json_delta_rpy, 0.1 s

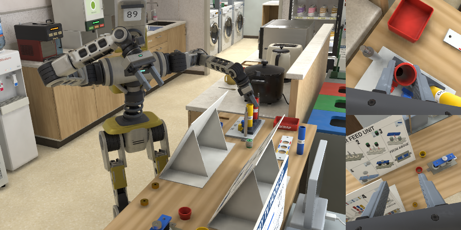R 516 -68 428, 62 31 -72, 44 -90 0, 53. L 171 607 127, 25 45 -86, 87 -49 0, 29. Base. Camera 1678 -483 804, -86 36 -37, 40 92 -4

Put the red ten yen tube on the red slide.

{"left": {"position": {"x": 0.0, "y": 0.1, "z": 0.6}, "grip": 0.35}}
